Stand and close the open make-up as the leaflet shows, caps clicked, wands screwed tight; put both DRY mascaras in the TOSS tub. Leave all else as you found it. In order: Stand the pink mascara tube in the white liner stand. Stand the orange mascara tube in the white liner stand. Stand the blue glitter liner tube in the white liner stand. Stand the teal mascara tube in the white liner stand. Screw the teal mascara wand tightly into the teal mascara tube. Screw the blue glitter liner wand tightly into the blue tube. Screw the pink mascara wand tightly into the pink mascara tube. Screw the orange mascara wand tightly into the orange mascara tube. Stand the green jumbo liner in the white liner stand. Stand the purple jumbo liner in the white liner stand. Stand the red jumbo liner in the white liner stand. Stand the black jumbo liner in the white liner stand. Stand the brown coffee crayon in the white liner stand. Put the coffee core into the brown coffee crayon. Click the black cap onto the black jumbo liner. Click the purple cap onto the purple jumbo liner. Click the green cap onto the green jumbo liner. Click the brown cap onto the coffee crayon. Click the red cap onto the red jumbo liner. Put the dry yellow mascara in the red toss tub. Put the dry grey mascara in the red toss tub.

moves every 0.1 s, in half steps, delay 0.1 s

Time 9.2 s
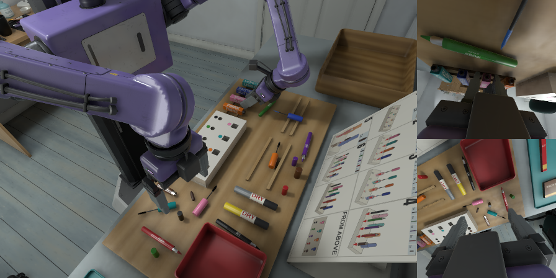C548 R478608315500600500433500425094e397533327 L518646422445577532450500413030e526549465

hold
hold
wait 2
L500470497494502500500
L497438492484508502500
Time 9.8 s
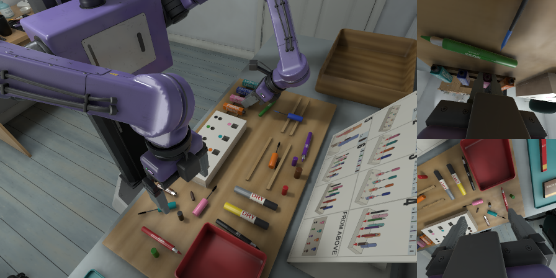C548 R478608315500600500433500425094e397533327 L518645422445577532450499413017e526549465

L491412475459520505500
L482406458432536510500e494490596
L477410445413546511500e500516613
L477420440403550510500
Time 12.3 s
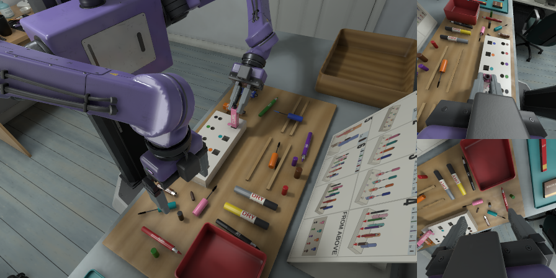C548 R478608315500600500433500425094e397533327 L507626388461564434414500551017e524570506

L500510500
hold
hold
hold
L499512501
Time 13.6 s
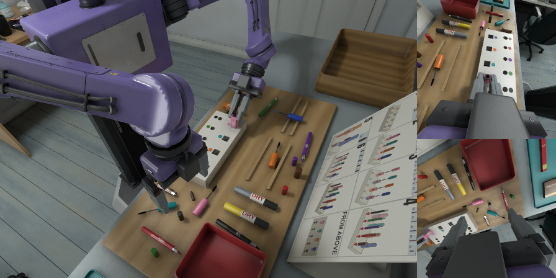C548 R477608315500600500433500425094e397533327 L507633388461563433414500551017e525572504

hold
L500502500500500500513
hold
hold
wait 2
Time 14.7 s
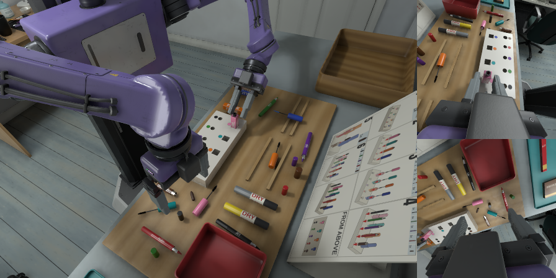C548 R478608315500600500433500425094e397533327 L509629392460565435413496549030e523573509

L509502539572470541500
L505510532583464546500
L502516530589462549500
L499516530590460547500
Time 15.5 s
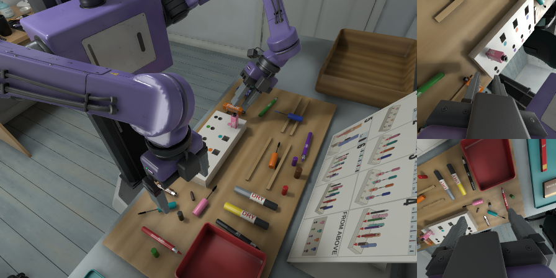C548 R478608315500600500433500425094e397533327 L511633403441580486424440475030e528557487

L502512530599460509500e494452390
L504510531599460503500
L505508530600462499500
L504508528596464498500
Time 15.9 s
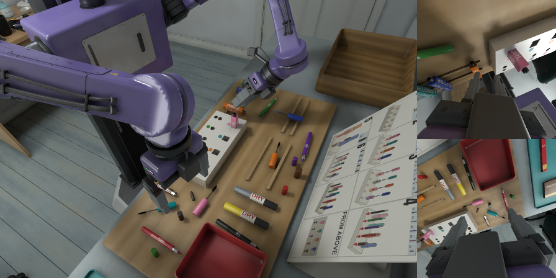C548 R478608315500600500433500425094e397533327 L511634408437576517438464430030e527549469

L502506524583470496500
L502504518565476498500
L500502511541484498500
L500500506
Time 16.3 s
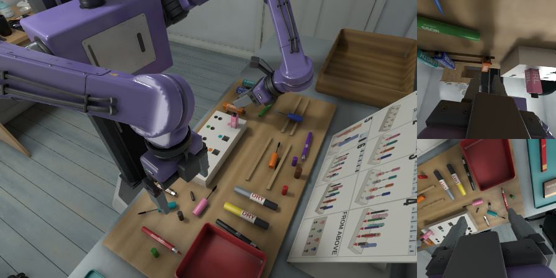C548 R478608315500600500433500425094e397533327 L511635412434565536450497413030e524548454

hold
hold
hold
L500522500501502501500
L500544500501504501500e510530487
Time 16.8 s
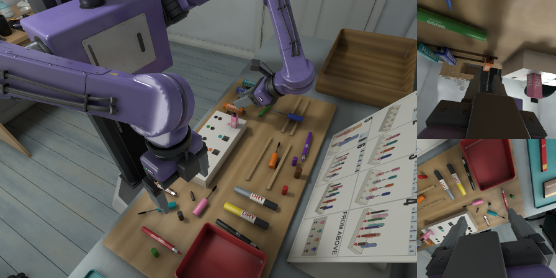C548 R478608315500600500433500425094e397533327 L511635412433565537451500413030e523548453

L500558500
L500556500
L500538500
L500520500
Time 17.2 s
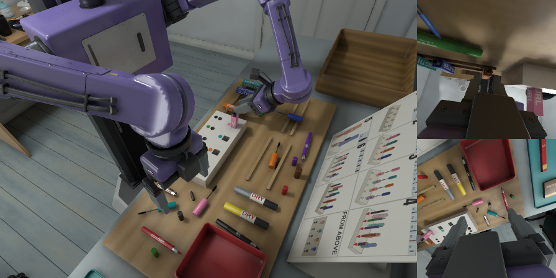C548 R478608315500600500433500425094e397533327 L511643412434564539450500414030e525554450

hold
hold
hold
L501500501500500500470
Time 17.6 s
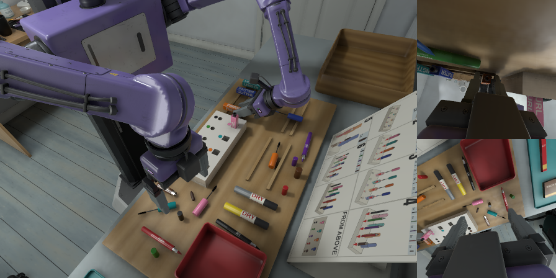C548 R478608315500600500433500425094e397533327 L511645412434564539450500414030e525555450

hold
hold
hold
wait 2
Le507510513
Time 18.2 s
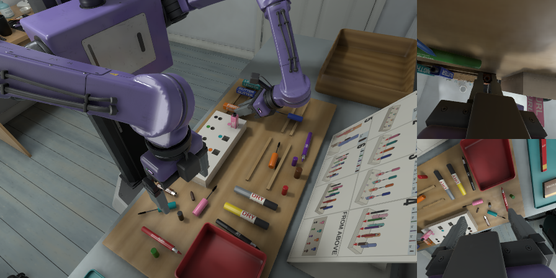C548 R478608315500600500433500425094e397533327 L512645412434564539450500413017e525555450

Le518526528
Le524538542
Le527548547
Le524550547
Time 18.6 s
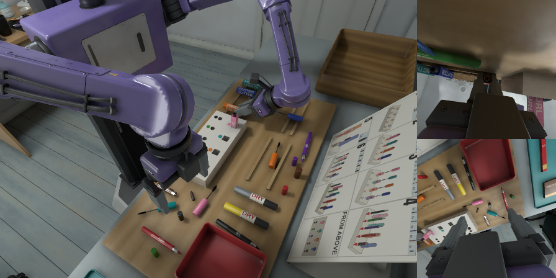C548 R478608315500600500433500425094e397533327 L512645412434564539450500414017e527558453

L499486499499500499500e518538545
L498460496497500497500e509510537
L494430489494500492500
L489402473487500479500
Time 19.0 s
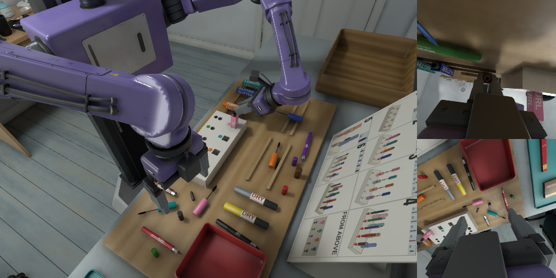C548 R478608315500600500433500425094e397533327 L511640411435566538450500414017e531563462

L481386459479500467500
L476378447475500457500e473414535
L471386434469500448500
L467404419462498436500
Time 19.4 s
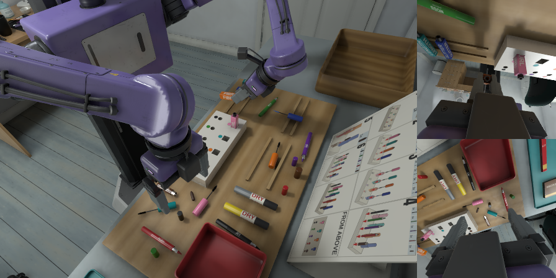C548 R478608315500600500433500425094e397533327 L508622403451583528450500414017e527549467

L462428403454500426500
L458454394448500418500e450420483
L456476387445500412500e442424462
L456496387444500411500e428422440
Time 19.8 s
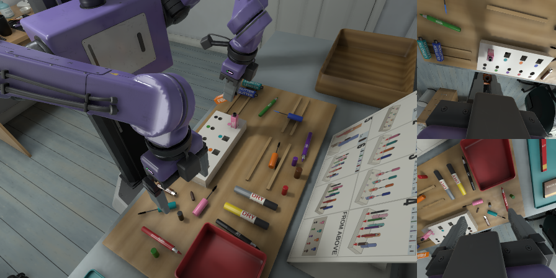C548 R478608315500600500433500425094e397533327 L503613389487599508450501413017e521539466

L458520388445502412500e407424409
L458548394448502418500e385434380
L461566408456502428500e375456365
L467568427463502443500e382478374
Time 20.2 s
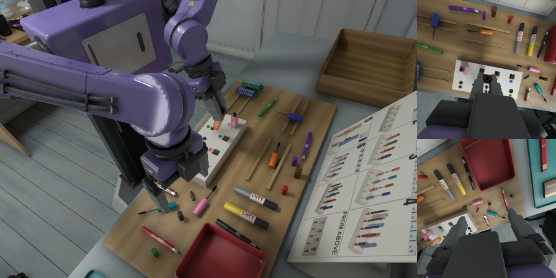C548 R477608315500600500433500425094e397533327 L496618370540589478451501413017e502525447

L478552451474504461500
L487532473484504479500
L496514490493502490500
hold
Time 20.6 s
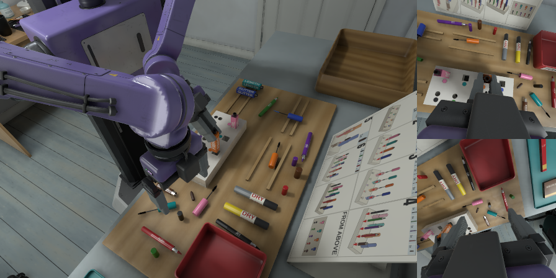C548 R477608315500600500433500425094e397533327 L493624363554578468449500414017e491524436

hold
hold
L500504500
L501508501499498499500
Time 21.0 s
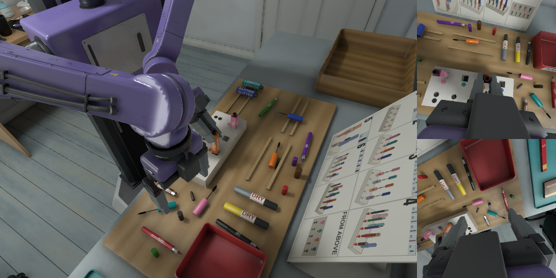C548 R478608315500600500433500425094e397533327 L493625363555577468449500414017e490524435

L501514501
L500516500
L500512500
hold
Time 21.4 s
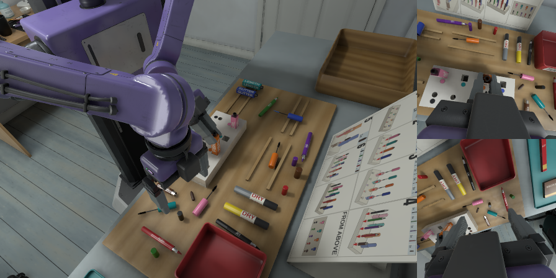C548 R478608315500600500433500425094e397533327 L493627363556576468450500413017e489524433

hold
hold
L500512500
L500524500
L500534500
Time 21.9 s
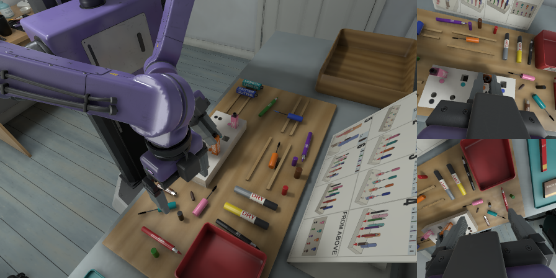C548 R478608315500600500433500425094e397533327 L493628363556577468450500413017e489525432

L500534500
hold
L500512500
hold
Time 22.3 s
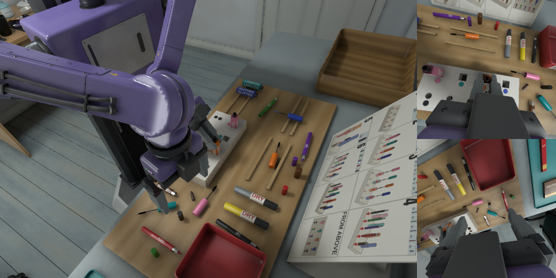C548 R478608315500600500433500425094e397533327 L493633363556576468450500413017e488527429

hold
L500502500500500500513
Le510504501
hold
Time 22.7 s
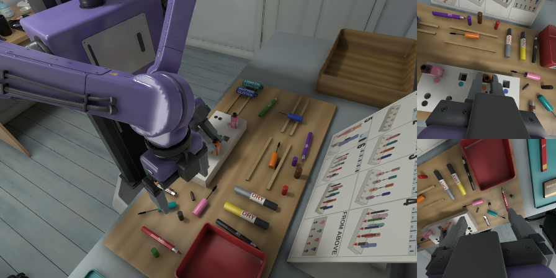C548 R478608315500600500433500425094e397533327 L493633363556576468450500413030e488527429

hold
hold
hold
L492472506
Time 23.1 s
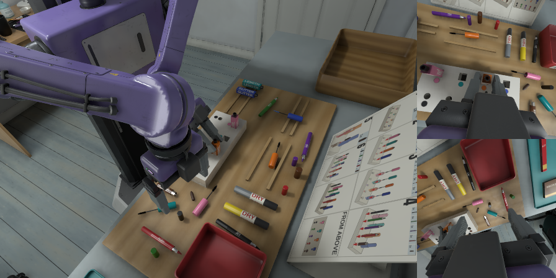C548 R478608315500600500433500425094e397533327 L493633363556576468450500413030e489528429

L488446516502500504500
L501430545512500520500
L523434580525500540500e602484633
L548446609535500559500e643518669
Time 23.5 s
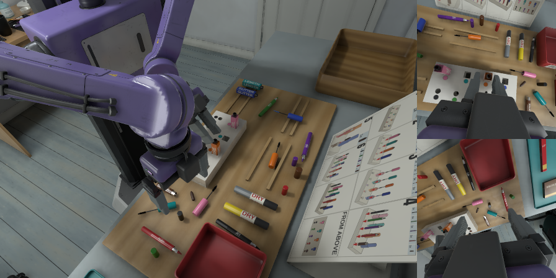C548 R477608315500600500433500425094e397533327 L493624369549582472450500413030e495523440

L563462629541500573500e647552682
L567484638546500579500e629580672
L567502641549500582500e603592647
L566514643549500582500e577594617
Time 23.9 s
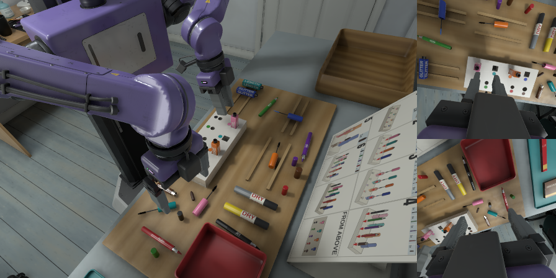C548 R478608315500600500433500425094e397533327 L502619387517598490450500413030e512529463

L566522643549500582500e556586589
L566534640547500581500e541578561
L566546637546502579500e535572533
L564558630544502575500e530566506
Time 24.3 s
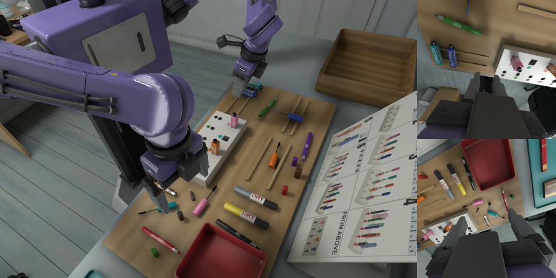C548 R478608315500600500433500425094e397533327 L513623410472595516451499413030e523544481

L561564622541500570500e528560485
L552560602537500557500e525554471
L542548578529500545500
L525530549519502526500
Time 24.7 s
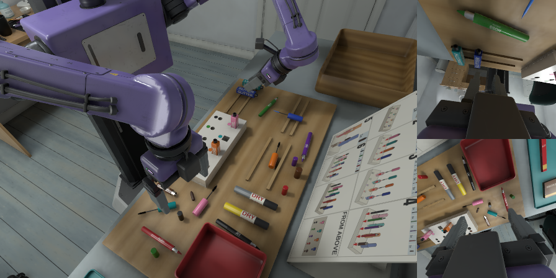C548 R478608315500600500433500425094e397533327 L522633429439572534451499413030e528554481

hold
hold
L502502504501500501500
hold
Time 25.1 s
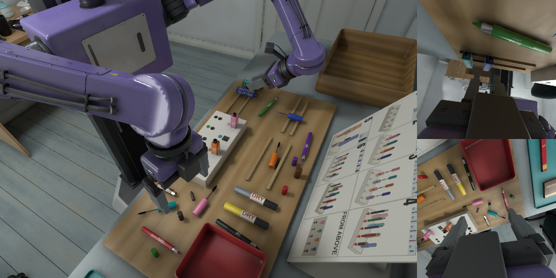C548 R478608315500600500433500425094e397533327 L524635433434564538450500413030e529557478

hold
L500500500
L500512500500502500500
L500532500500504500500
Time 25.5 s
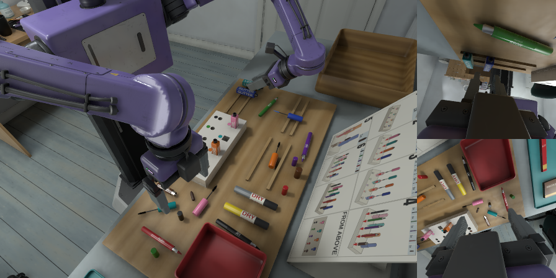C548 R478608315500600500433500425094e397533327 L524636434433564538450500413030e530557477

L500550500500506500500
L501556499
L501546499
L500528500
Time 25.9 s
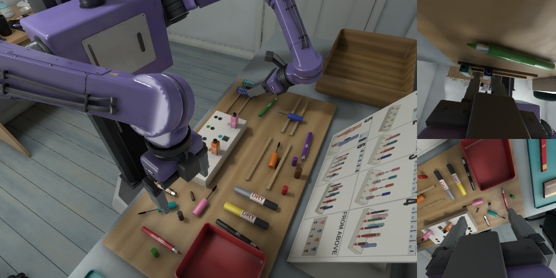C548 R478608315500600500433500425094e397533327 L525643433434564540448500415030e531560475

hold
hold
hold
L500500500499500499470
hold
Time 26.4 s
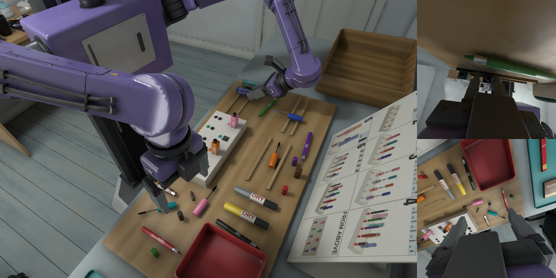C548 R478608315500600500433500425094e397533327 L525645434434564540448500415030e531562474

hold
hold
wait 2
L496470499e496488516
L487440493497500494500e491470527
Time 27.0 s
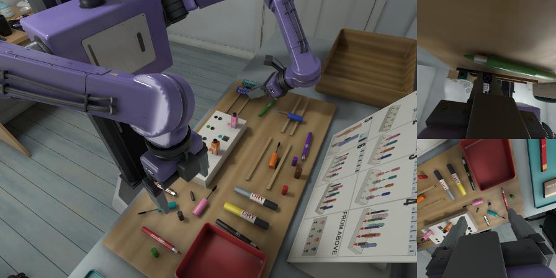C548 R478608315500600500433500425094e397533327 L525645434435565540448500415017e531562474

L463414481491498483500e481450551
L436406469482498472500e473440563
L414404460478498462500e468440569
L404406450473500458500e465442560
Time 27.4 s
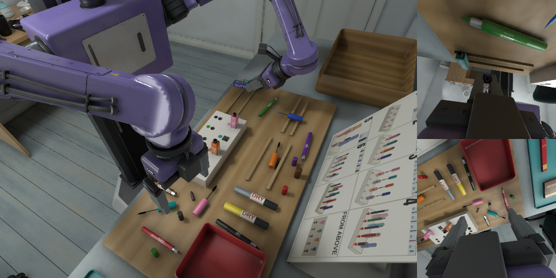C548 R478608315500600500433500425094e397533327 L518632430442573535448500414017e527553484

L404414433471500453500e466442536
L407428415466500449500e468438508
L414446393463498443500e468430470
L422464376460498437500e463422437
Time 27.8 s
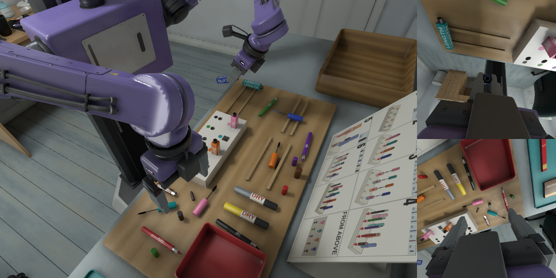C548 R478608315500600500433500425094e397533327 L505620421461589524448500414017e523546488

L427478365459498436500e454416409
L431484357457500435500e438414388
L434492355456500436500e419414370
L440500352457502437500e397422358
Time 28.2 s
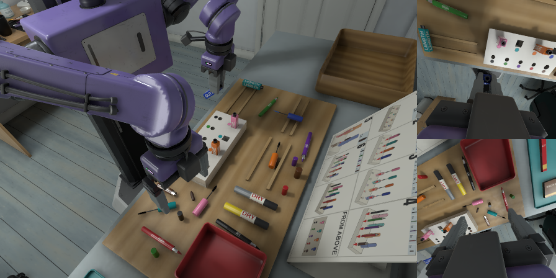C548 R478608315500600500433500425094e397533327 L493615400497600504449502414017e516532474

L454516348460502440500e386440347
L468530345462502444500e376464343
L483542346466500449500e376490346
L493548353468502453500e380514356
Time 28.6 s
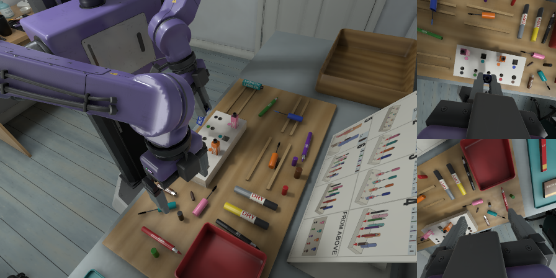C548 R477608315500600500433500425094e397533327 L486617373535592481450501413017e494521443

L498544374474502461500
L497534401479502469500
L498520438485502481500
hold
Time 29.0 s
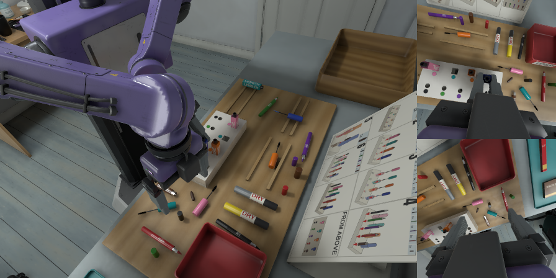C548 R477608315500600500433500425094e397533327 L486624353554579470450501413017e479525427

hold
hold
hold
hold
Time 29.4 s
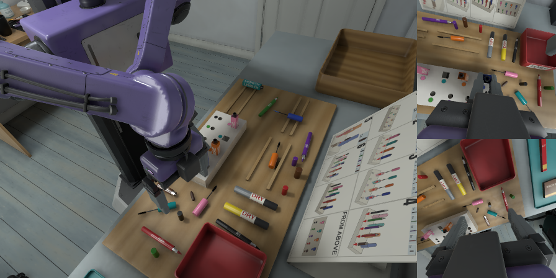C548 R478608315500600500433500425094e397533327 L485625351555577467449500414017e478525426

L501504499
L503506500
L503512500
L501514501
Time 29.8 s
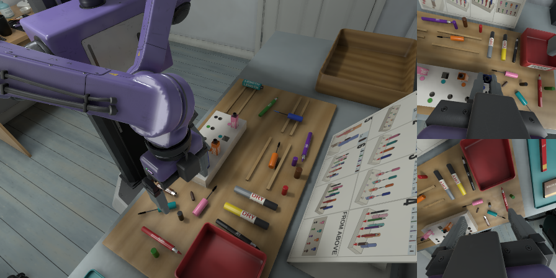C548 R478608315500600500433500425094e397533327 L486625351555577468449500414017e478525425

L500512500
L500508500
hold
hold
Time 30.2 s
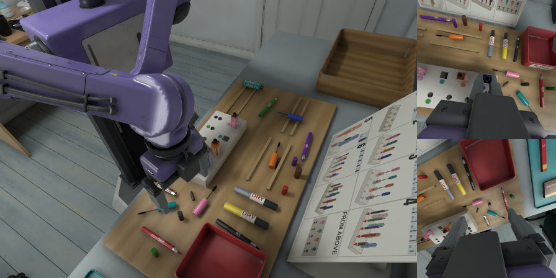C548 R477608315500600500433500425094e397533327 L486627351555577468449500414017e477526424

L500500500497498500500
hold
hold
hold
hold
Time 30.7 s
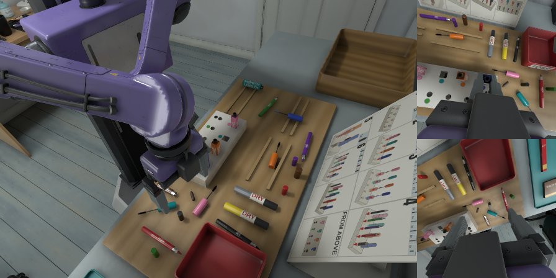C548 R478608315500600500433500425094e397533327 L486627351555576467450499413017e477526424

Le520506499
Le545518499
Le568530498
Le578540499
L503506500e565540496
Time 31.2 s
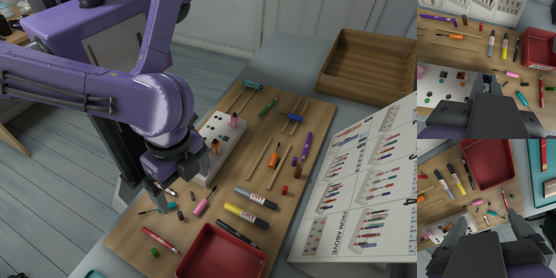C548 R478608315500600500433500425094e397533327 L486627351555576467450499413017e486530424

L501518501e539532491
L500528500e519526485
L500534500e512526484
L501528499e512524487
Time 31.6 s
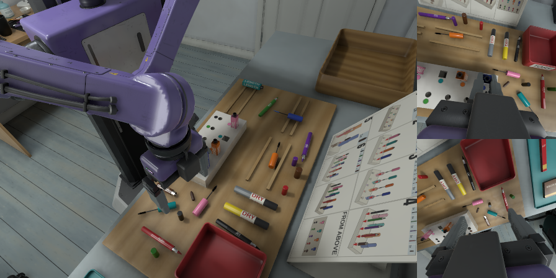C548 R477608315500600500433500425094e397533327 L486630351556576467450499413017e491535422

L501518499
hold
hold
hold
